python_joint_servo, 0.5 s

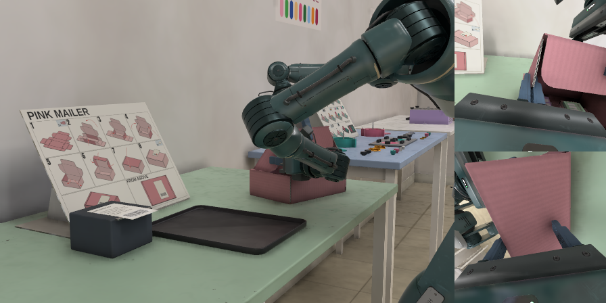R joints 78 3 -79 47 92 -105 -40, 509 -30 150, -39 4 -92, 92 -8 -39, 85. L joints 55 32 -108 107 -43 -81 110, 497 81 110, 99 -12 -5, -12 -99 -3, 2. Torso joints 412. Base. Camera -392 1144 326, 70 -70 -14, -70 -71 -1
right.servo_j([1.368, 0.055, -1.371, 0.817, 1.599, -1.828, -0.702])
right.gripper.move(0.085)
left.servo_j([0.952, 0.564, -1.877, 1.870, -0.754, -1.415, 1.924])
left.gripper.move(0.002)
torso.move(0.412)
base.move(0.000, 0.000, 0.000)

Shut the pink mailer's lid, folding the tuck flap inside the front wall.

right.servo_j([1.368, 0.043, -1.377, 0.796, 1.588, -1.819, -0.715])
right.gripper.move(0.084)
left.servo_j([0.955, 0.570, -1.876, 1.875, -0.748, -1.402, 1.930])
left.gripper.move(0.022)
